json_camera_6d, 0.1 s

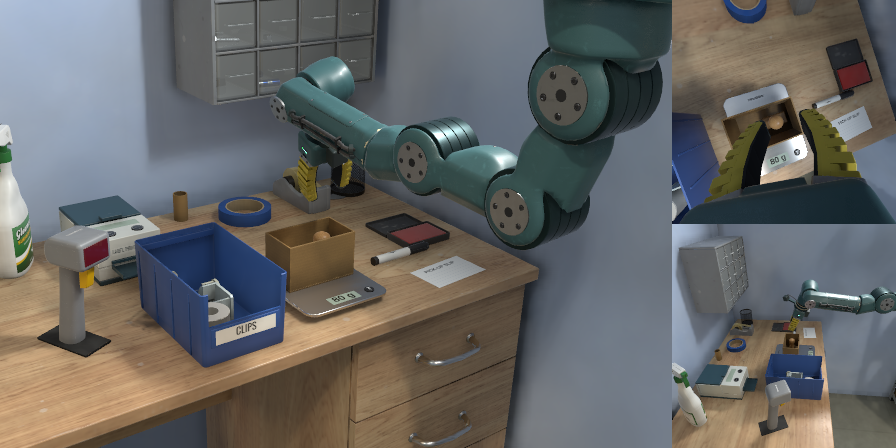R -20 -64 1504, -2 65 76, 84 -40 37, 43. Base. Camera 714, 3 -92 -39
{"arm": {"position": [-0.020, -0.064, 1.504], "rotation": [-0.542, -0.644, 0.539, 0.840, -0.399, 0.368], "gripper": 0.043}, "base": [0.000, 0.000, 0.000]}

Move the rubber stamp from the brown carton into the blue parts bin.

{"arm": {"position": [-0.021, -0.046, 1.512], "rotation": [-0.542, -0.644, 0.539, 0.840, -0.399, 0.368], "gripper": 0.042}, "base": [0.000, 0.000, 0.000]}
